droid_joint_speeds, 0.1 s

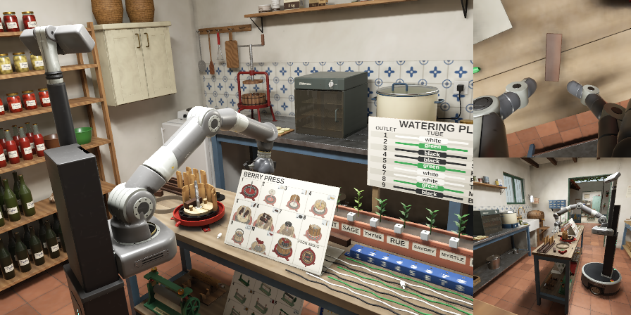R joints -12 54 4 62 -26 87 -94, 699 175 89, -17 2 -98, 13 99 0, 44, tips 0 -35 176, 30 122 159, 0 32 178, -30 122 159. Torso joints 717. Base. Camera -309 -1169 799, 53 79 -30, 82 -57 -8

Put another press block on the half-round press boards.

[0.00, 0.06, 0.01, 0.01, 0.03, -0.10, 0.04, 0.71, 0.000, 0.000, 0.000, 0.000, 0.000, 0.000, 0.000, 0.000, 0.000, 0.000, 0.000, 0.000, -0.002, 0.000, 0.000, 0.00]
